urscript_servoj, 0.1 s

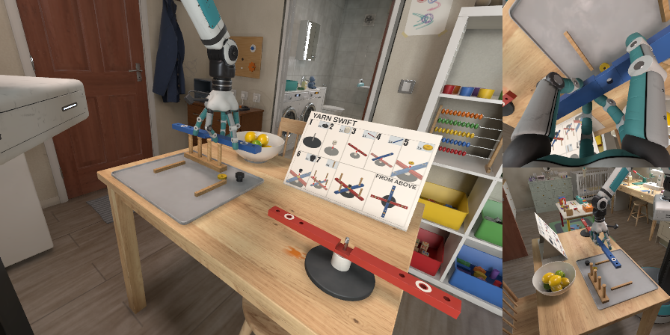R joints -45 41 95 0 43 5, 461 408 939, 0 0 -100, 76 65 0, 27, tips 0 -22 146, 90 -29 145, 11 18 145, -11 18 145, -90 -30 144. Torso joints 754. Base. Camera 394 -360 1175, 21 89 -40, 98 -19 8
servoj([-0.7914, 0.7222, 1.6657, 0.0035, 0.7474, 0.0826])
rq_move(212)
set_thumb([0.000, -0.022, 0.146])
set_index([0.090, -0.029, 0.145])
set_middle([0.011, 0.018, 0.145])
set_ring([-0.011, 0.018, 0.145])
set_little([-0.090, -0.030, 0.144])
set_torso([0.754])
set_base([0.000, 0.000, 0.0000])

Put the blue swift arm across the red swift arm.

servoj([-0.6978, 0.7108, 1.6878, 0.0043, 0.7383, -0.0204])
rq_move(236)
set_thumb([0.000, 0.002, 0.130])
set_index([0.090, -0.029, 0.144])
set_middle([0.006, -0.002, 0.134])
set_ring([-0.006, -0.004, 0.133])
set_little([-0.089, -0.029, 0.145])
set_base([0.000, 0.000, 0.0001])
